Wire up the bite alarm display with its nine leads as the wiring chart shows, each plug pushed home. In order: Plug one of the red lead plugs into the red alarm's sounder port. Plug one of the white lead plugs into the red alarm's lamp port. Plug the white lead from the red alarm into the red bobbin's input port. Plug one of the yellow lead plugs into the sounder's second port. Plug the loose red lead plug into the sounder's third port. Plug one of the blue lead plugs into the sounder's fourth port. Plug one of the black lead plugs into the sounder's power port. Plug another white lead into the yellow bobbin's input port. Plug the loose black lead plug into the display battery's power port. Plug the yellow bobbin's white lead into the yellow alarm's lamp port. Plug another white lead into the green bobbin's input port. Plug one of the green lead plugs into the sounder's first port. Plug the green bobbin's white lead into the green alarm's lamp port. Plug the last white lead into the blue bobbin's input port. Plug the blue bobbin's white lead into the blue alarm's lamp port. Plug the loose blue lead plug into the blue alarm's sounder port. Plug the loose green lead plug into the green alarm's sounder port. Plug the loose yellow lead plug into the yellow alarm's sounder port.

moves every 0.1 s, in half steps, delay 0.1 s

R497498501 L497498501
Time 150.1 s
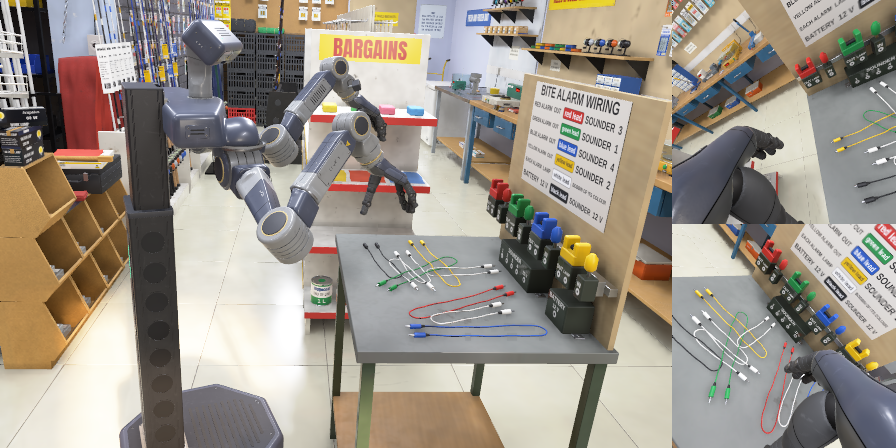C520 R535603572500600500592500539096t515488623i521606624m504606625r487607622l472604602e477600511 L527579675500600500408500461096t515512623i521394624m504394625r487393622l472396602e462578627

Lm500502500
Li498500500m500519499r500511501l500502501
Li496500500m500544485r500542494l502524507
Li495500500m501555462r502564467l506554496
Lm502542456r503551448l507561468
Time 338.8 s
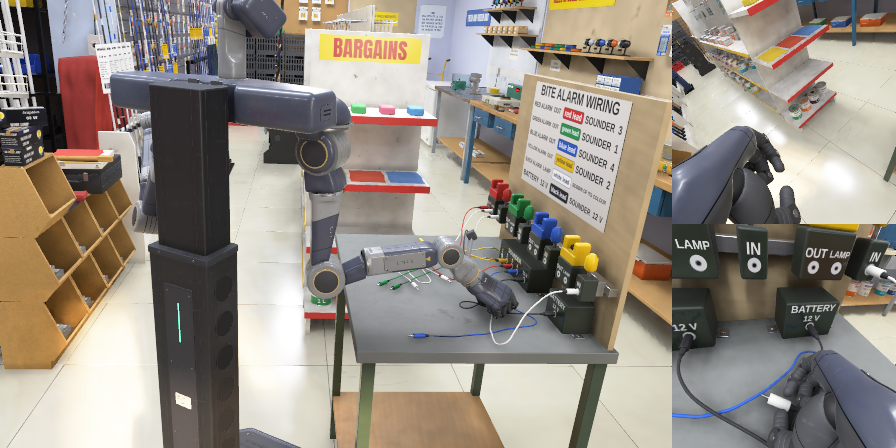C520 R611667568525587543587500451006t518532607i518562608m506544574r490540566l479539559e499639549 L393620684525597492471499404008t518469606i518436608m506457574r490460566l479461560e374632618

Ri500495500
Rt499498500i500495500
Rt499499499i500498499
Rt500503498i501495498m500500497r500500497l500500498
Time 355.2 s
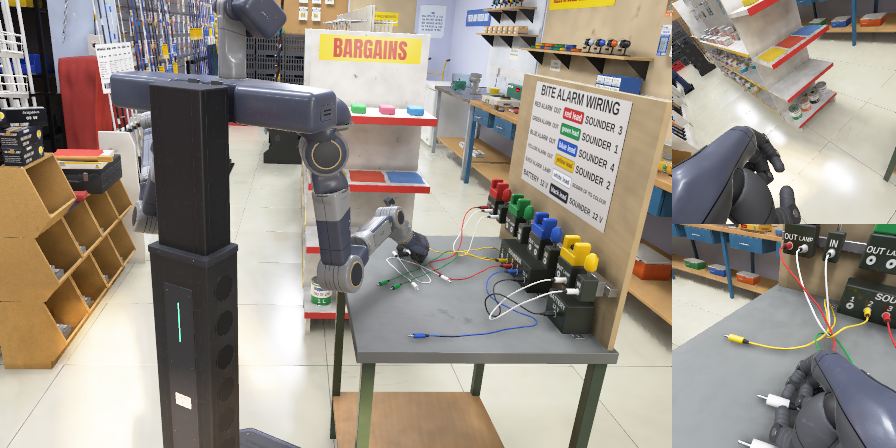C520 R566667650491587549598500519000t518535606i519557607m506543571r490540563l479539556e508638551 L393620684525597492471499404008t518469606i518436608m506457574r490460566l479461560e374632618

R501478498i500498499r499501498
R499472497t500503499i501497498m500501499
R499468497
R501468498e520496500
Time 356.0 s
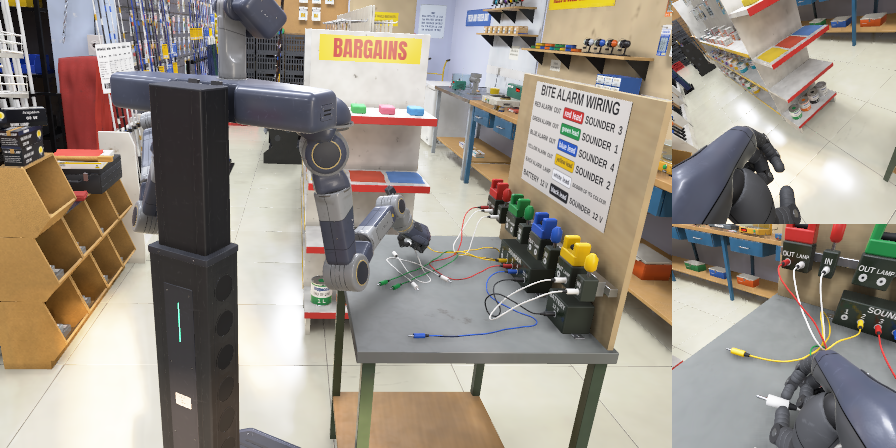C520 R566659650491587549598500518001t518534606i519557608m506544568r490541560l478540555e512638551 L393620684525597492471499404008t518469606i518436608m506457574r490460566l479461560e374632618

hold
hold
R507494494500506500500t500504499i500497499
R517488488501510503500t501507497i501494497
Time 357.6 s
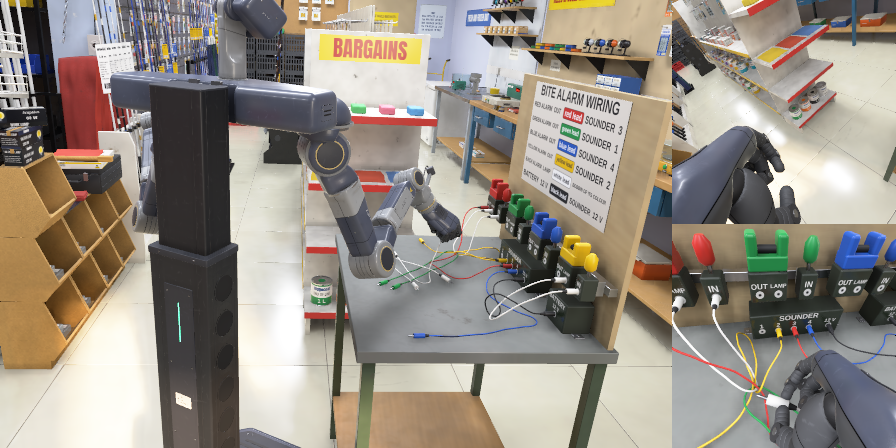C520 R589643636513586550588514454000t518535606i519556608m507545563r490543556l478542551e527632558 L393620684525597492471499404008t518469606i518436608m506457574r490460566l479461560e374632618

R528476478504532506500
R528478478504532506500
R528478478504534506500
R530476479505534504500
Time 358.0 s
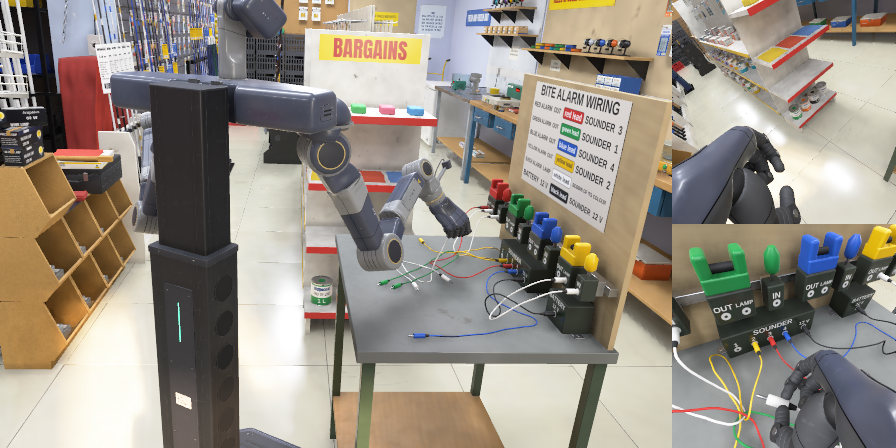C520 R595638631521585549572520434000t518535606i519556608m507545563r490543556l478542551e532629563 L393620684525597492471499404008t518469606i518436608m506457574r490460566l479461560e374632618

R530476479505534504500
R527478480505534504500
R527478480506532505500e525476516
R530478479507532503500e526476514
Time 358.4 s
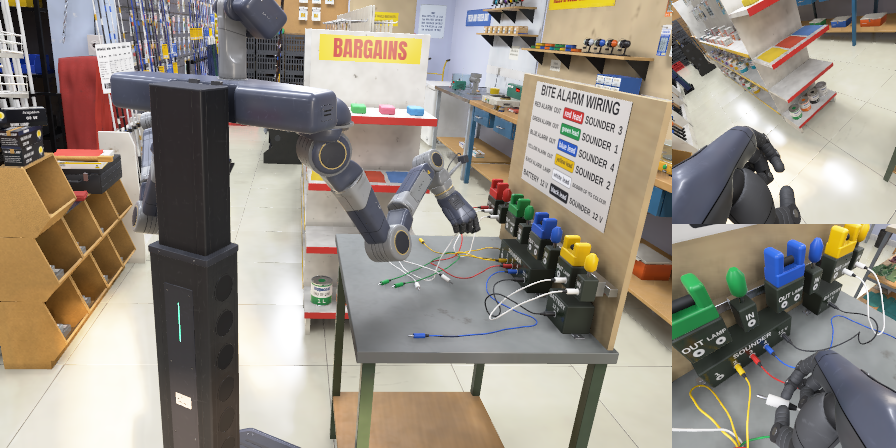C520 R601634627530584545554524420000t518535606i519556608m507545563r490543556l478542551e537625568 L393620684525597492471499404008t518469606i518436608m506457574r490460566l479461560e374632618

R532482478505534503500
R537490478505534503500
R546500477507534503500
R553512476508532502500
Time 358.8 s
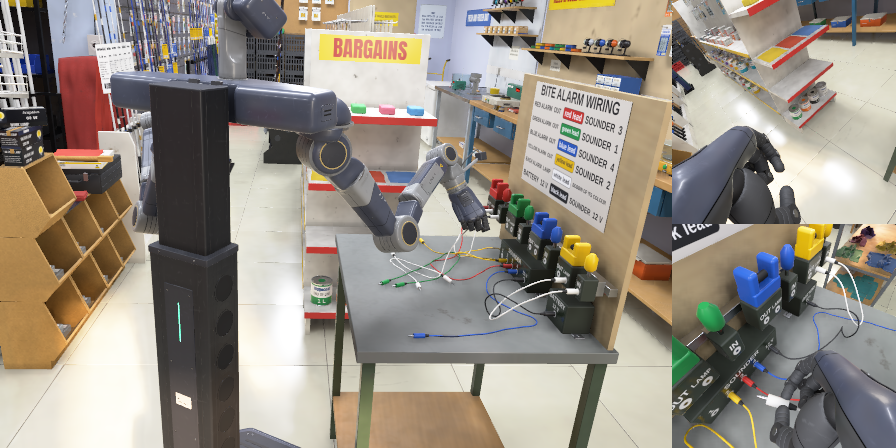C520 R611631622540583540529530409000t518535606i519556608m507545563r490543556l478542551e542620571 L393620684525597492471499404008t518469606i518436608m506457574r490460566l479461560e374632618

R554518479506528501500
R549520481504524500500t501510495i501490495
R535516486504518500500t502512493i502489493
R522512490503512499500t502514492i503487492
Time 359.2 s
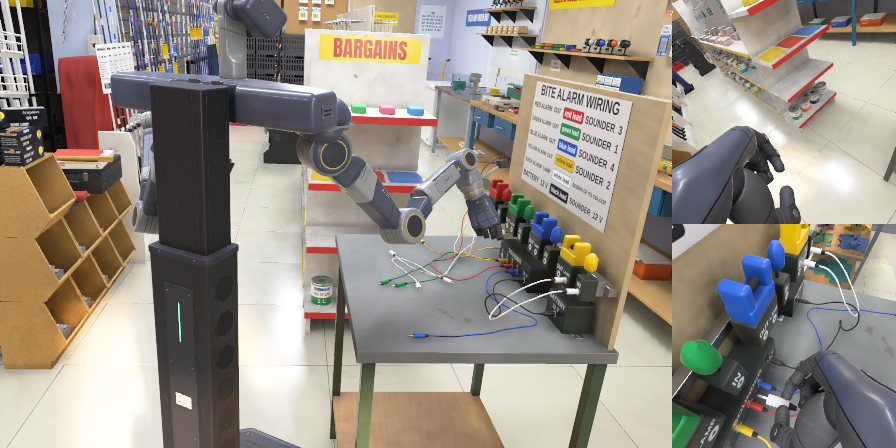C520 R622635617546581535509535407000t518535606i518556608m507545563r490543556l478542551e546615574 L393620684525597492471499404008t518469606i518436608m506457574r490460566l479461560e374632618

R510504493t502513493l501500499
Rt501509495i501491495m500500499r500501499
R498498499500500500500
hold
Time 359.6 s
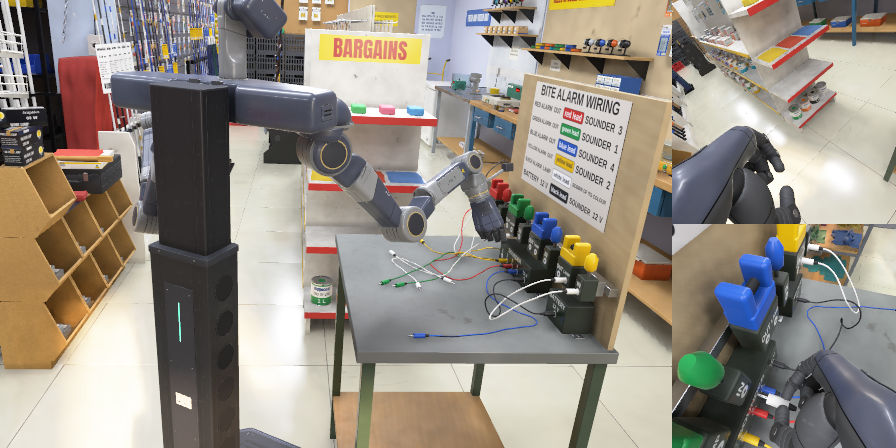C520 R625636616548581534506535407000t518535606i519556608m507545562r490543556l478542551e547614575 L393620684525597492471499404008t518469606i518436608m506457574r490460566l479461560e374632618

hold
R501498498501500503500
R504498497499500506500
R507498499499502511500
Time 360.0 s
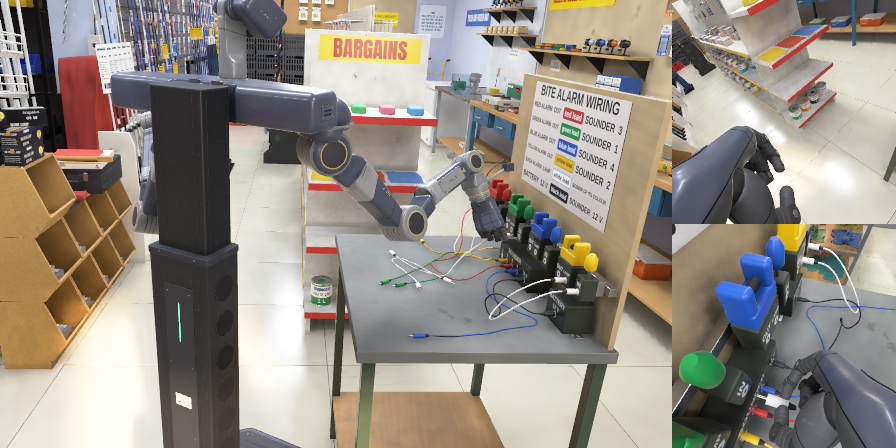C520 R625636617547582534505536407000t519535606i520556608m507545562r490543555l478542550e547614575 L393620684525597492471499404008t518469606i518436608m506457574r490460566l479461560e374632618

R508498502499502513500
R509498500499502513500
R507498499499500511500
R507498499501500507500
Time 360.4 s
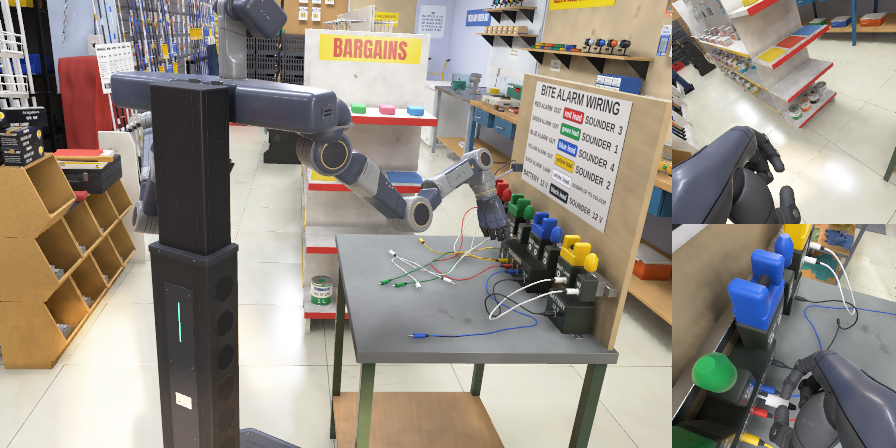C520 R627636617540586532500535406000t519535606i520556608m507545562r490543555l478542550e550608578 L393620684525597492471499404008t518469606i518436608m506457574r490460566l479461560e374632618

R507498499
R507498499
R507498499
R512498499
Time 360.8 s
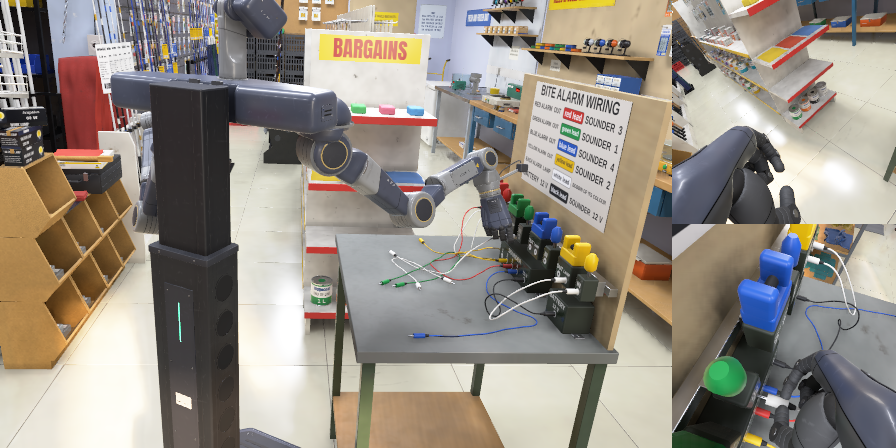C520 R628636617538587533499535406000t519535606i520556608m507545562r490543555l478542550e552606579 L393620684525597492471499404008t518469606i518436608m506457574r490460566l479461560e374632618

R513498500500502500500
R516496499500504500500t502511494i501489493m500500501
R521496499t502513493i501487492
R518498500t503515492i501485491
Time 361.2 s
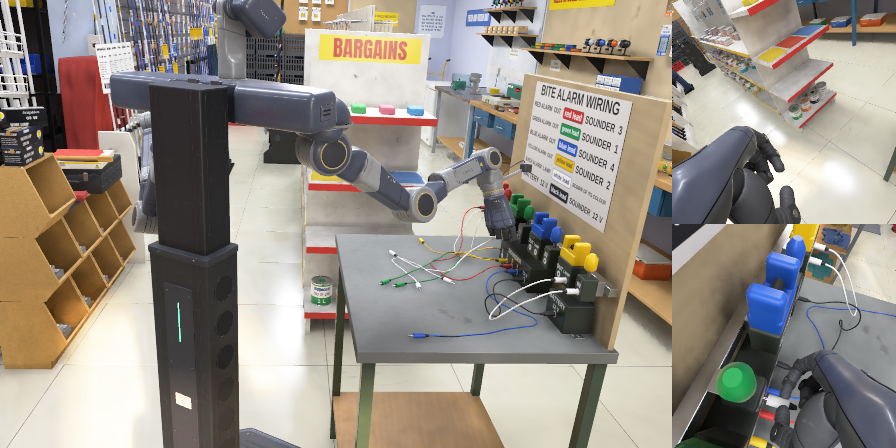C520 R631636617537587532497535406000t517535606i522557608m507545562r490543555l478542550e553603581 L393620684525597492471500404008t518469606i518436608m506457574r490460566l479461560e374632618

R515496500t504517490i500483488
R513498500t506518489i503482487
R512498497t506519488
R513498495t506519489
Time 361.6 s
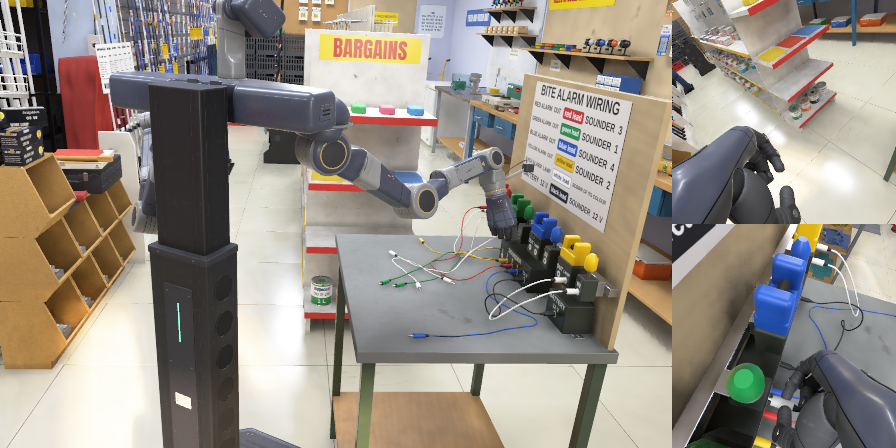C520 R632636617537587532498535406000t516536606i519556608m507545563r490543555l478542550e554601581 L392621684525597492471499404008t518469606i518436608m506457574r490460566l479461560e374632618

R515498496
R517498497500502500500
R517498497
R515498496
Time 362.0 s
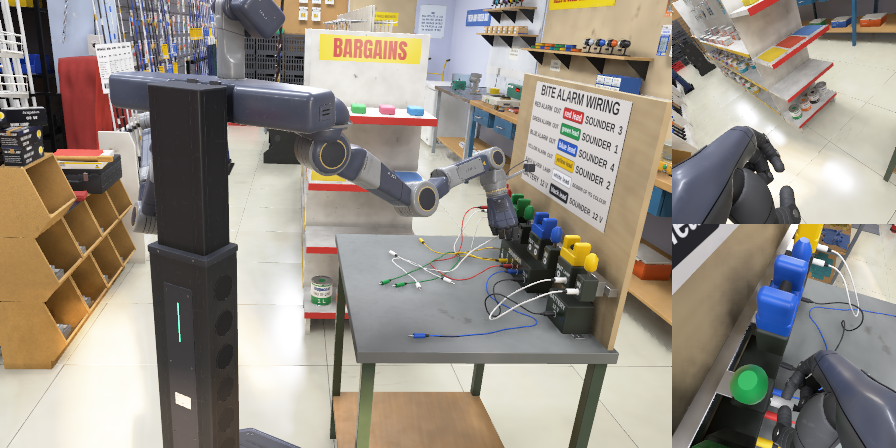C520 R633636617537587531497535406000t516536606i518557608m507545563r490543555l478542550e554600582 L392621684525597492471499404008t518469606i518436608m506457574r490460566l479461560e374632618

R513498495
R516498494501500498500
R518498495
hold
